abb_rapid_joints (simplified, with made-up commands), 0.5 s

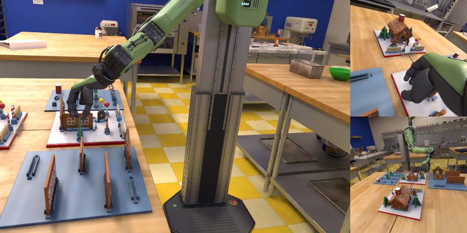R joints 19 43 61 -91 117, 414 -637 119, 16 -17 -97, -65 -76 2, 22, tips 15 28 124, 24 65 125, 6 65 125, -10 41 66. Torso joints 921. Base. Camera 1306 -520 471, -91 19 -36, 18 98 8
MoveAbsJ [19.3,43.1,60.7,-90.6,116.6], v10, fine, tool0;
g_MoveTo 22.0;
Set_thumb [15.0,28.4,124.5];
Set_index [23.7,65.5,124.9];
Set_middle [6.2,65.2,125.4];
Set_ring [-9.8,40.7,65.5];
Set_torso [920.6];
Set_base [0.0,0.0,0.0];

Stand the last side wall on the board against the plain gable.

MoveAbsJ [21.8,41.4,58.0,-77.2,99.9], v150, fine, tool0;
g_MoveTo 21.7;
Set_thumb [15.0,28.2,124.3];
Set_index [24.5,65.3,124.9];
Set_middle [6.9,66.0,125.2];
Set_ring [-9.8,40.6,65.2];
